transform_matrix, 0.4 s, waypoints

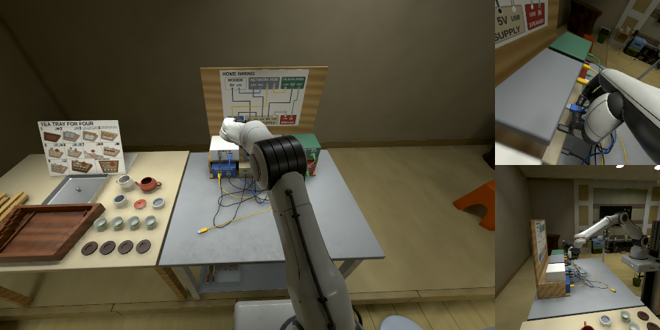R 792 64 132, 29 2 -96, -2 -100 -3, 1, tips 24 51 154, 26 83 157, 9 64 89, -15 61 79, -31 60 72. Base. Head -2 42. Camera 26 154 794, 74 -3 -67, -3 -100 0
matrix: 0.956 -0.021 0.293 0.792 -0.029 -0.999 0.021 0.064 0.292 -0.028 -0.956 0.132; gripper: 0.001; thumb: 0.024 0.051 0.154; index: 0.026 0.083 0.157; middle: 0.009 0.064 0.089; ring: -0.015 0.061 0.079; little: -0.031 0.060 0.072
base: 0.000 0.000 0.000
head: -0.034 0.732

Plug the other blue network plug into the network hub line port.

matrix: 0.956 -0.022 0.291 0.796 -0.021 -1.000 -0.009 0.064 0.291 0.003 -0.957 0.130; gripper: 0.000; thumb: 0.026 0.060 0.150; index: 0.027 0.073 0.152; ring: -0.014 0.061 0.079; little: -0.030 0.059 0.073
